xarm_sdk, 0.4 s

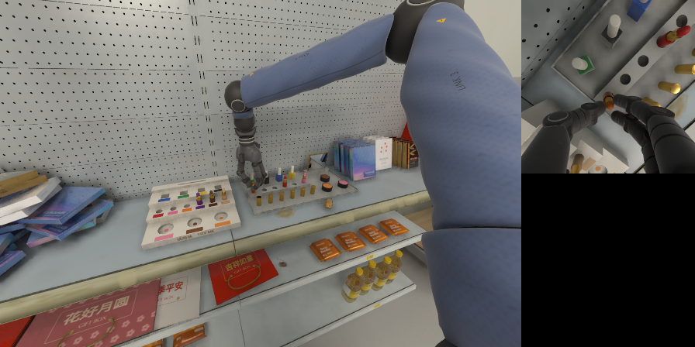R 749 -190 65, -3 -6 -100, -76 -65 6, 9, tips 0 -15 177, 15 17 178, -15 16 178. Base. Head -18 28. Camera 143 -33 451, 84 -27 -47, -31 -95 0
arm.set_servo_cartesian([749.5, -190.4, 64.5, 176.5, -1.8, -49.1])
arm.set_gripper_position(49)
arm.move_thumb(0.0, -14.8, 176.9)
arm.move_index(15.2, 16.9, 178.2)
arm.move_middle(-15.2, 16.1, 177.8)
base.move(0.0, 0.0, 0.0)
head.move(-18.1, 27.9)

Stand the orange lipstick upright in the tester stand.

arm.set_servo_cartesian([750.0, -190.6, 67.5, 176.5, -1.8, -49.1])
arm.set_gripper_position(0)
arm.move_thumb(0.0, -5.2, 172.9)
arm.move_index(15.2, 9.8, 175.3)
arm.move_middle(-15.2, 10.1, 175.7)
base.move(0.0, 0.2, 0.0)
